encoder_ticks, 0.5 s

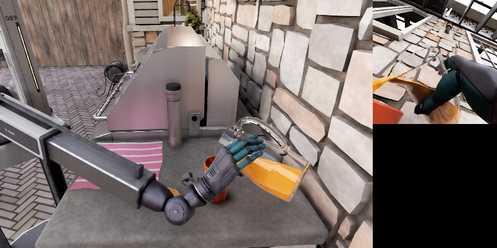R joints -16 79 307 141 -63 -124, 878 400 212, 44 90 -1, 9 -3 100, 93, tips 23 -16 121, 20 99 120, 2 97 123, -13 96 120, -28 91 103. Torso joints 672. Camera 1094 -80 564, -60 65 -46, 74 68 -1
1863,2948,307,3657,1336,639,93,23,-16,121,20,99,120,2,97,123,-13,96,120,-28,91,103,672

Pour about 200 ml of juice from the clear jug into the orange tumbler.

1864,2948,309,3658,1328,632,85,18,37,119,21,71,123,5,80,122,-12,90,121,-28,91,103,673
